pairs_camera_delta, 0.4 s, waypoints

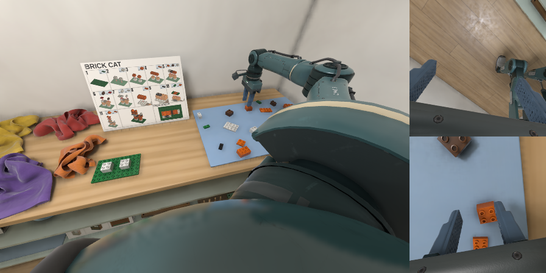R 224 -187 725, 0 69 72, -22 -70 67, 46. L -550 300 46, 0 69 72, 72 -50 48, 110. Base. Head -44 46. Camera 466, 0 -69 -72

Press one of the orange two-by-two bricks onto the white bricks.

R: position x=+23 y=+1 z=+24 rotation rx=+0.0 ry=+0.3 rz=-0.3 | L: position x=+0 y=+0 z=+1 | base forward=+0 left=+0 turn_left=+0.0 | head pan=+0.1 tilt=+0.0
